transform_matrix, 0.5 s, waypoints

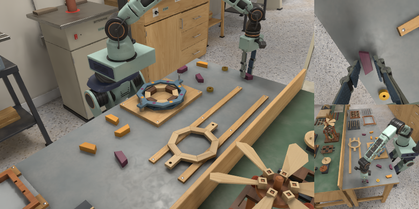R 504 379 34, 0 -1 -100, -23 -97 1, 38. Base. Camera 1014 -745 662, -59 58 -56, 73 69 -5
matrix: 0.972 -0.233 0.004 0.504 -0.233 -0.972 -0.011 0.379 0.007 0.010 -1.000 0.034; gripper: 0.038
base: 0.000 0.000 0.000

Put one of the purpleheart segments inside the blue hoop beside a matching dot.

matrix: 0.972 -0.233 0.006 0.504 -0.233 -0.972 -0.010 0.379 0.008 0.008 -1.000 0.035; gripper: 0.012
